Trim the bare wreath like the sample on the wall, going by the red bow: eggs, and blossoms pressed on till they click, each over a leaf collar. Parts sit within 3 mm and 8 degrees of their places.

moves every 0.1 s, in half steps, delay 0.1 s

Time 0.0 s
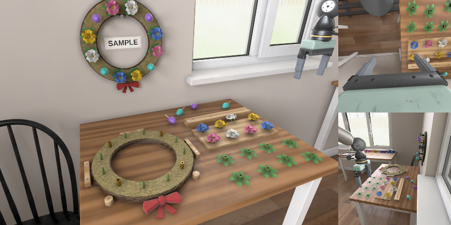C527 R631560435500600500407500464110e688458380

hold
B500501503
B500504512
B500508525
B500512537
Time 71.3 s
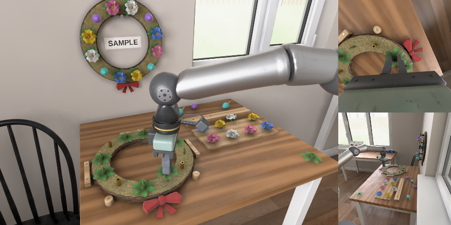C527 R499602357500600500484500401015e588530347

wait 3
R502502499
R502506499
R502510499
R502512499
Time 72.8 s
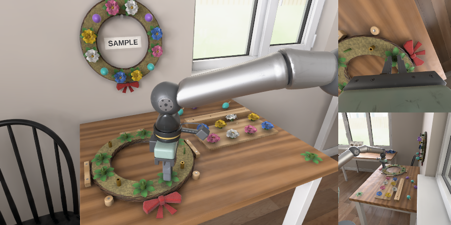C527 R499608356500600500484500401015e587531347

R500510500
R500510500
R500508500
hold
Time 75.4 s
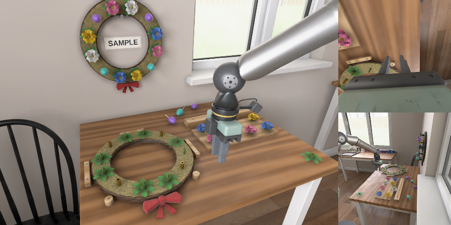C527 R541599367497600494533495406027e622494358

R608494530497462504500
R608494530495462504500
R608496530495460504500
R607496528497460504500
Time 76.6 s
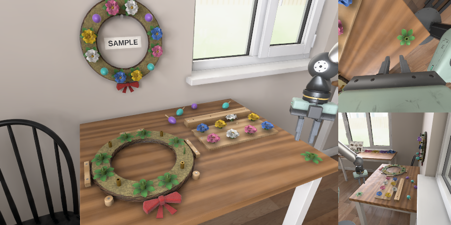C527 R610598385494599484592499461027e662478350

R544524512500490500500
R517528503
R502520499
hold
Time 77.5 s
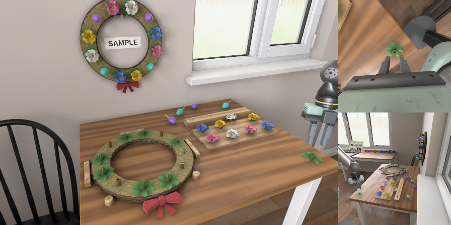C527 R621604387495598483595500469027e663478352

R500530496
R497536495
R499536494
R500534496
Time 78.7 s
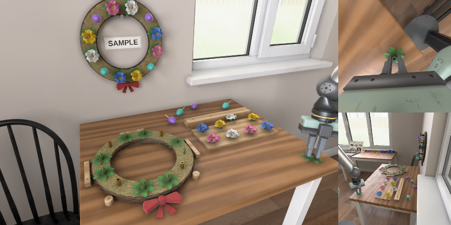C527 R621615386495598483595500469015e658481361

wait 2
R500486500
R496474500
R479468502500504500500
R456466501500508500500
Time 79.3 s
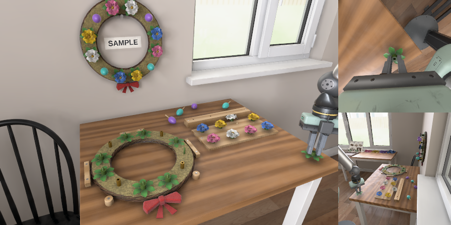C527 R620611386494598483595500469015e659480359

R426468498502518499500
R399470498502528499500
R385474501502534499500
R382478500500536500500
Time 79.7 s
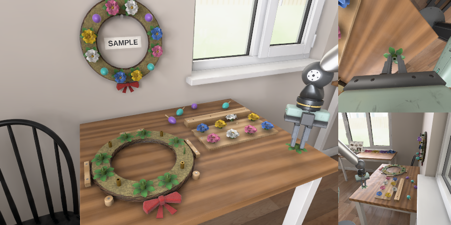C527 R602604386493599485589499454015e657480357

R382482500501536502500
R380484501501536502500
R380486501501538502500
R380488501500538500500
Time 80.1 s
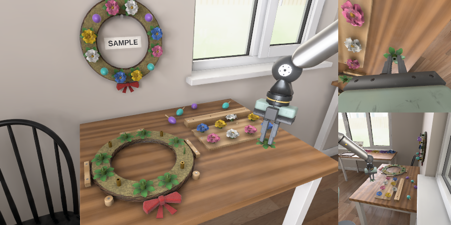C527 R572600387489599489570500428015e642485362

R381488498500536500500
R379490499501538502500
R379492499502538504500
R380494501501536502500
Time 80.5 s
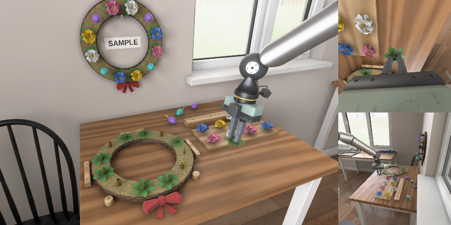C527 R546597387486599493547500412015e626493364

R380496501499534503500
R382500500500532504500
R394504501500528504500
R409510500499520503500
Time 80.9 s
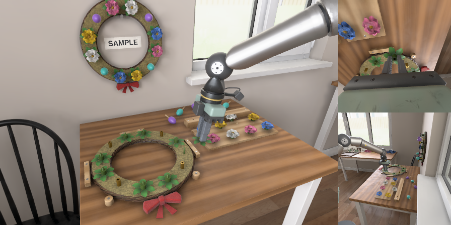C527 R520597387484599496524500403015e610505363

R441520502499512503500
R471526501
R491516500
hold
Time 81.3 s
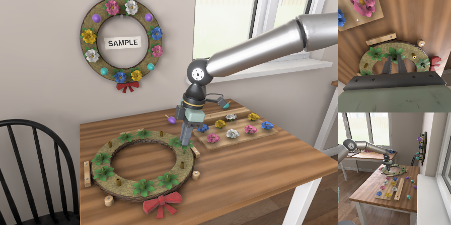C527 R512601387482598497519500402015e603513364

hold
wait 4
R500502500
R502508499
R502512499
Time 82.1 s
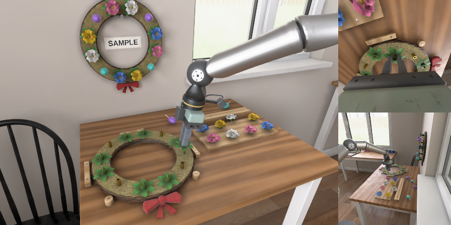C527 R512602387482598497519500402015e603513364

R502510499
R502510499
R500510500
R500512500
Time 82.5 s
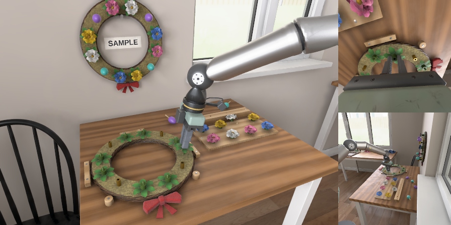C527 R512604387482598497519500402015e603513364

R500512500
R500510500
R500510500
R500510500
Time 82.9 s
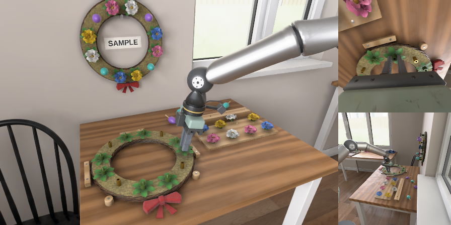C527 R512606387482598497519500402015e602514364

R500510500
R500510500
R500512500
R500510500
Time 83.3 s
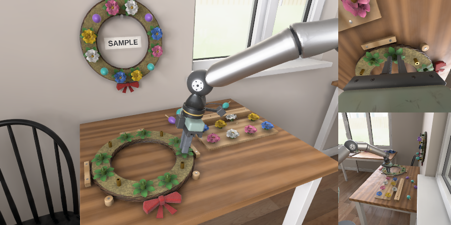C527 R512609387482598497519500402015e602515364

hold
R500500500500500500512
hold
hold
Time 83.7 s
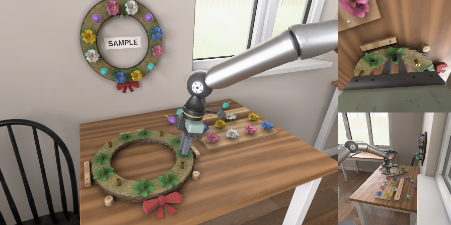C527 R512610387482598497519500402027e601515364

hold
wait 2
R502482499
R504466505502500499513
R515464522505498496500
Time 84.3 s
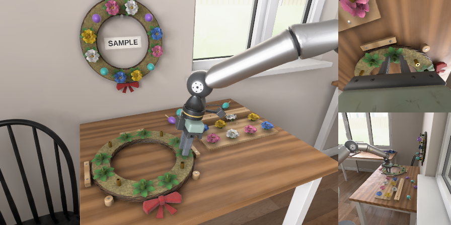C527 R512608387482598497519500402027e602514364

R526474545509494491500
R542480573518488482500
R553488594526484472500
R558494605530482465500
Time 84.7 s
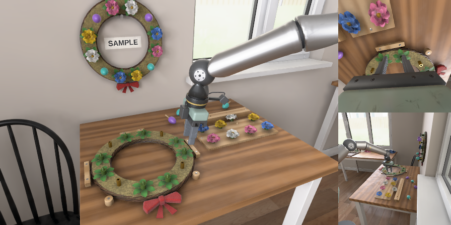C527 R520601399492600506526508404040e603513365

R562494608529482464500
R564494609530482461500
R562496610529482459500
R559496607526482458500
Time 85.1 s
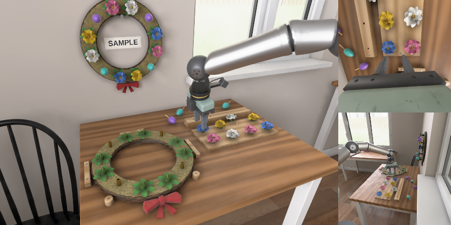C527 R533600423518594528543518411040e600519368

R560494609526482458500
R562494608524484457500
R561496606523486455500
R561498606521488456500
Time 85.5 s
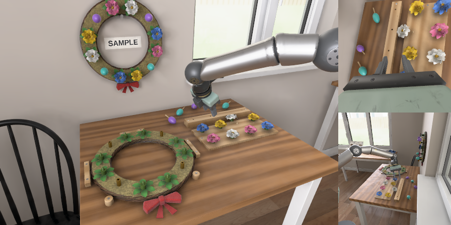C527 R545599443538581545558517420040e597526371

R560498604519488457500
R560500604517490458500
R555504600516492461500
R549508587513494471500
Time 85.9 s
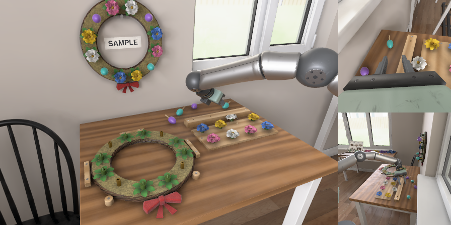C527 R560599469558555560569505428040e593543380

R544514572506496481500
R530520548505498491500
R517526525
R506516508
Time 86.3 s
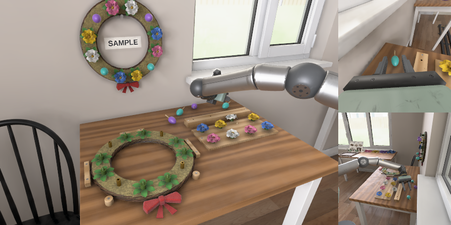C527 R569602483563544564571500430040e594549386

R504506503
hold
hold
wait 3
R507514505
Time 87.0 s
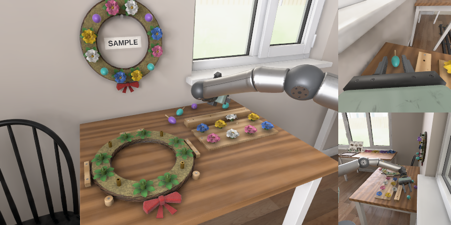C527 R569603483563544564571500430040e594549386

R514528511
R516534514
R513530514
R511528514
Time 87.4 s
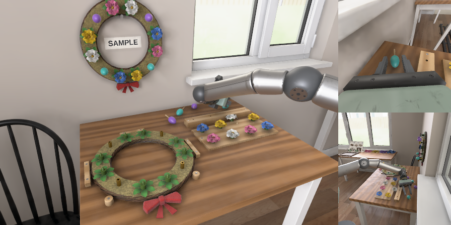C527 R572609486563544564571500429040e595552388

R510524511
R507514505
hold
hold
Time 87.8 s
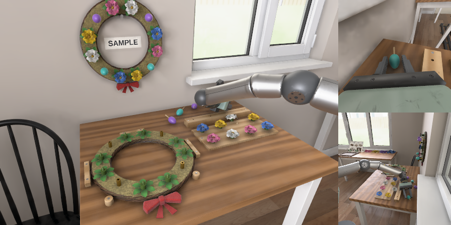C527 R574613487563544564571500430040e595554389

R498498501499500498460
hold
hold
R502502499
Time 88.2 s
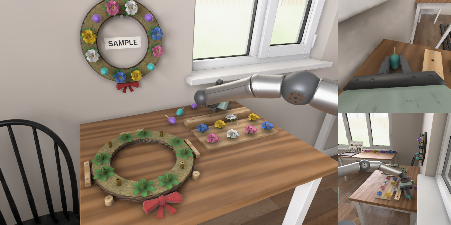C527 R574613487563544564571500430028e595555389

hold
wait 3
R500488500
R499474498
R496460491498500501500
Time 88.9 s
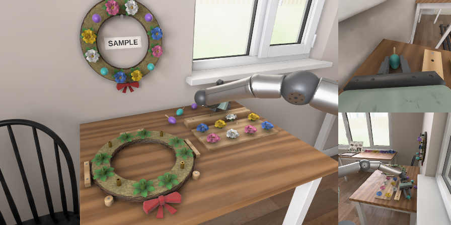C527 R574612487563544564571500430028e595553389

R489456477495500504500
R473456449488500512500
R458458423480498523500
R450466407473498531500
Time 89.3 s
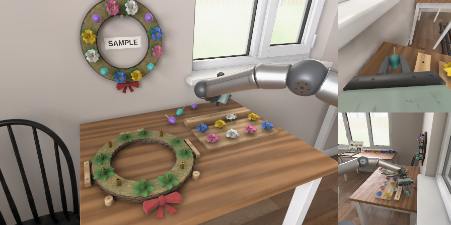C527 R571604482561550562571500430028e596544385

R448474398468500535500
R445482396465502537500
R441484393464500540500
R441486393464500540500
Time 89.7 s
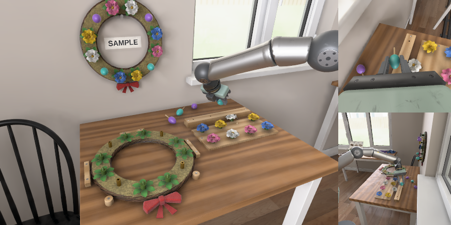C527 R558597457541579546571503430028e603521377

R442488390464500540500e532446484
R440492391461502539500
R438490388461502539500
R439490389462500541500
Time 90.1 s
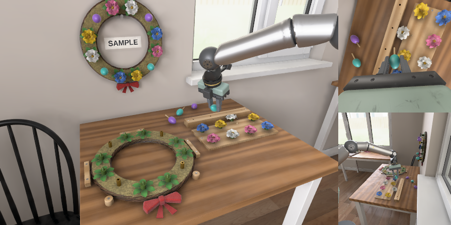C527 R544594433515596522570505428028e610511374

R439490389462500541500
R439492389461500539500
R438492388462500536500
R439492389462502536500
